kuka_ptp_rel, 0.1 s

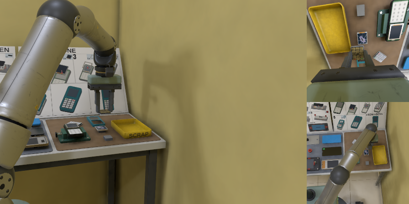R joints -42 34 15 75 -9 72 -32, 405 465 72, 0 -1 -100, -100 1 0, 35. Torso joints 326. Camera 95 -636 369, 40 89 -23, 91 -40 5

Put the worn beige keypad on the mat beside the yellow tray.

PTP_REL {A1 -0.48, A2 3.91, A3 -0.29, A4 -5.63, A5 -0.50, A6 1.89, A7 -0.52}
GRIP(25.0)
